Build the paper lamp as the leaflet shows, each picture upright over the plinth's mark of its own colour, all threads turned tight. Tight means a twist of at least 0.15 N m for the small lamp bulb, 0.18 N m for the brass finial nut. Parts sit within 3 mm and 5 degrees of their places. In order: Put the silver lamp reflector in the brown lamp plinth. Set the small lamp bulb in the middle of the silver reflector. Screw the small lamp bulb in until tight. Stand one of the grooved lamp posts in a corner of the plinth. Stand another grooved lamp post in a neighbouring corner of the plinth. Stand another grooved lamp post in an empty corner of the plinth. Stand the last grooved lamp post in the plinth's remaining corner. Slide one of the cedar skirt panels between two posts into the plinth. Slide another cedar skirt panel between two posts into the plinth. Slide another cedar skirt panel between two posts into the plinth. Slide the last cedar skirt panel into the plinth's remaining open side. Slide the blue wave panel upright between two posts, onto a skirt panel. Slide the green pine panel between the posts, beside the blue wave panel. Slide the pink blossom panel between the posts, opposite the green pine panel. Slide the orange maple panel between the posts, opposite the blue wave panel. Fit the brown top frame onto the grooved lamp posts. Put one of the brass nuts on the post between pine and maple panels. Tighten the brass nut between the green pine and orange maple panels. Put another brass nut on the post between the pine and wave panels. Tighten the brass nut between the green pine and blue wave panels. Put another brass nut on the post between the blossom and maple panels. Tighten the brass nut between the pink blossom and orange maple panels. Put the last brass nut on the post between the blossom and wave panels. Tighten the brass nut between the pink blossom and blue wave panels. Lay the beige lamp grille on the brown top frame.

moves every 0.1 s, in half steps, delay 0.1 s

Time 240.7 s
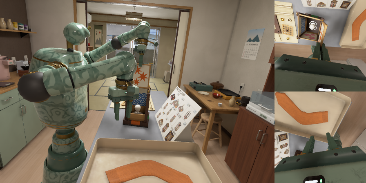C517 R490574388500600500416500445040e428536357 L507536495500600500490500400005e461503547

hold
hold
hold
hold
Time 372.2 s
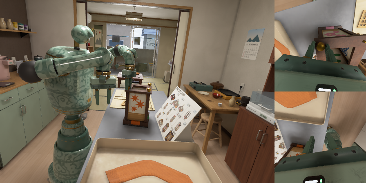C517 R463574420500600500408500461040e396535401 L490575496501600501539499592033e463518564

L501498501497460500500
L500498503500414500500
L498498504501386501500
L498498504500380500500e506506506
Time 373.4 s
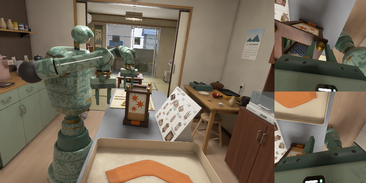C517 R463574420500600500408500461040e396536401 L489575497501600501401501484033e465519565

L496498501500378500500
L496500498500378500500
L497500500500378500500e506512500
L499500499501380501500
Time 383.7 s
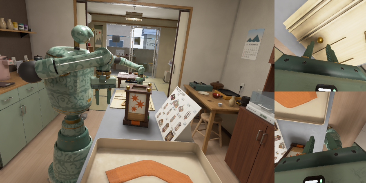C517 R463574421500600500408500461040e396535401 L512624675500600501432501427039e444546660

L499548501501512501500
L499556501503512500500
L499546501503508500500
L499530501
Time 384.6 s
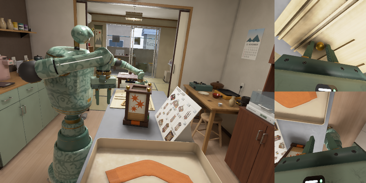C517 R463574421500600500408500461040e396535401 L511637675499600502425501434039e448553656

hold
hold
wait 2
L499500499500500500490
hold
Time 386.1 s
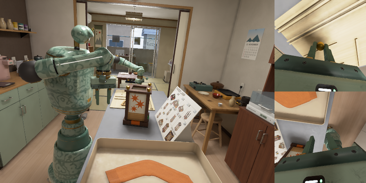C517 R463574421500600500408500461040e396535401 L510625663500600502443502418024e442546661

L482444382499438501500
L482444382499438501500e503476497
L483444381499438501500e514474489
L483444381499438501500
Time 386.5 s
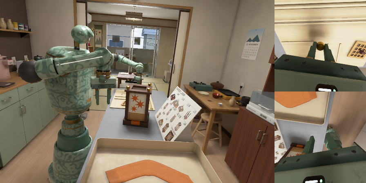C517 R463574421500600500408500461040e396535401 L507613639500600502483502401024e440541663

L482444382499438501500
L482444382499438501500
L483444381499438501500
L483444381500438503500
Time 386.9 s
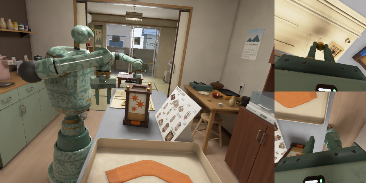C517 R463574421500600500408500461040e396535401 L504602614501600501528501404024e445537659

L483444384500438503500
L482444382500438500500e550472445
L483446384500438500500e548470438
L483446384499438501500
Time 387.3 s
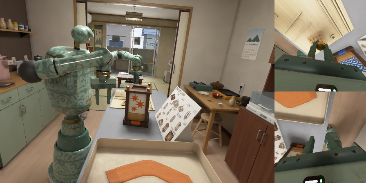C517 R463574421500600500408500461040e396535401 L500590590501600502567501426024e455532648

L485446385499440501500
L485444385500438500500
L483444384500438500500
L482446385499440499500
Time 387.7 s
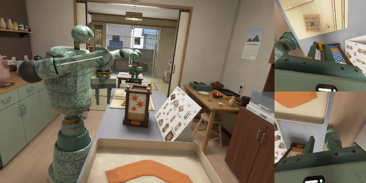C517 R463574421500600500408500461040e396535401 L498579565500600502593501462024e465526632

L483448386497438500500
L485452388497440500500
L487462396500444500500
L488472418500456500500
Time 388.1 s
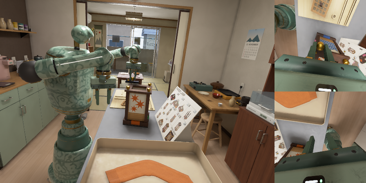C517 R463574421500600500408500461040e396535401 L494569542500600501600500505024e471521612

L492484445499470499500
L496492476499486499500
L499498493
hold
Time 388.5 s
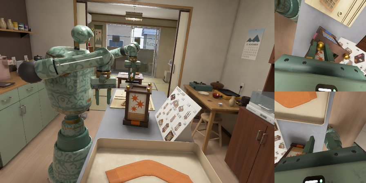C517 R463574420500600500408500461040e396535401 L493566532500600501597499523024e472519600

hold
L499504501500488500500
L500510500500474500500
L501518501500462500500
L501524501499458499500
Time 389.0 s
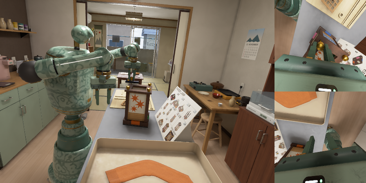C517 R463574420500600500408500461040e396535401 L493567531500600501595500532024e472521600

L500522500499468499500
L500514500500482500500
hold
hold
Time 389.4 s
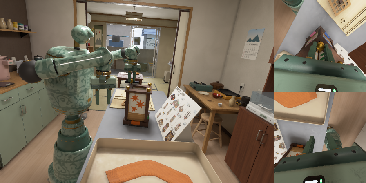C517 R463574421500600500408500461040e396535401 L493571531501600500585499552024e473524601

hold
hold
hold
L499498501
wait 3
L497500500
L497502500500498500500
L497506500
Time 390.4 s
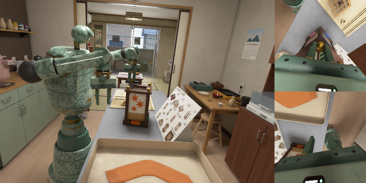C517 R463574420500600500408500461040e396535401 L493572531500600501585499553024e473524601

L497508500
L499508501
L500508500
L500508500
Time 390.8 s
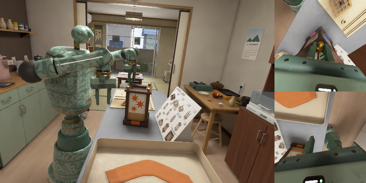C517 R463574420500600500408500461040e396535401 L493573531500600501585499553024e474525601

L500508500
L499498501
hold
hold
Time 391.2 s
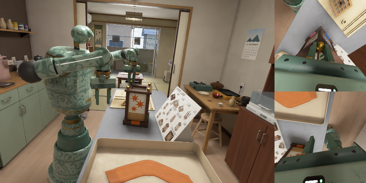C517 R463574420500600500408500461040e396535401 L493574531500600501585499553024e474526601

hold
hold
hold
L499500499500544500500
L499500499500590500500
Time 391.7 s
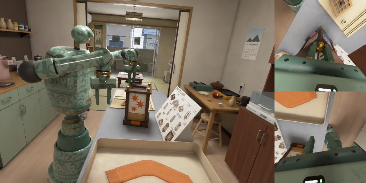C517 R463574420500600500408500461040e396535401 L493574531500600500585500553024e474526601

L499500499500612500500
L497500500500612500500
L499500501500612500500
L499500501497614500500
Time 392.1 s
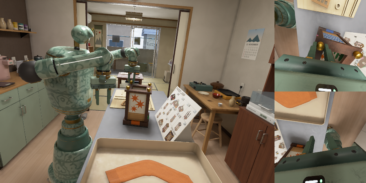C517 R463574420500600500408500461040e396535401 L493574531500600501599500486024e473523600

L499500501499610501500
L499500501500612500500
L499500501499612499500
L499502501499612499500
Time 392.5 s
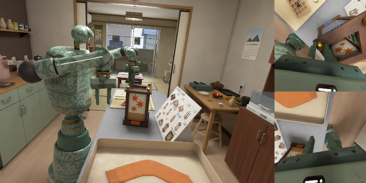C517 R463574421500600500408500461040e396535401 L493574531500600501557501418024e472520600

L500502500499612499500
L500502500499612499500
L500502500499614501500
L500502500499612501500
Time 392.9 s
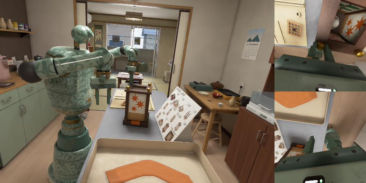C517 R463574421500600500408500461040e396535401 L493574532501600502480502402024e471517600

L500502500497614500500
L500502500497612500500
L500502500499612501500
L500502500500612500500
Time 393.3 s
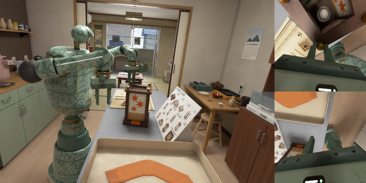C517 R463574421500600500408500461040e396535401 L493574532501600501415501447024e470516600

L499502499500614500500
L499502499499614501500
L499502499499614501500
L500502500499614501500
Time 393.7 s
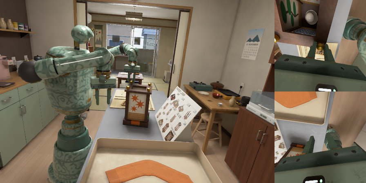C517 R463574421500600500408500461040e396535401 L493574532501600501403501525024e470514600

L499502499500614500500
L499502499499612499500
L499502499499614501500
L499502499499612501500
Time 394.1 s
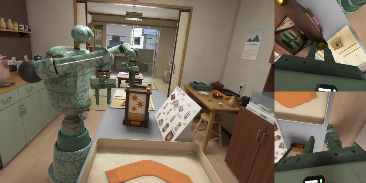C517 R463574420500600500408500461040e396535401 L493574532501600501452500588024e469513600

L499502499499610499500
L499502499499604499500
L499502499499566501500
L499502499499526501500
